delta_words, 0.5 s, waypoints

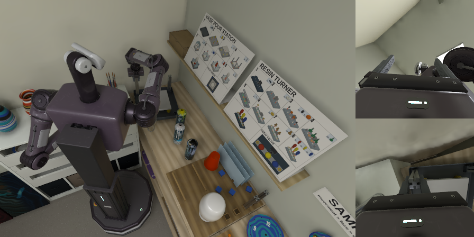R -221 1009 1169, -6 97 25, 97 -1 24, 24. L -474 745 785, 0 -100 0, -43 0 -91, 110. Base. Camera 1174, 7 78 63, 100 -9 0

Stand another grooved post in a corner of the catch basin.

R down 16 tipaway 0 close 24 L away 1 B500500500
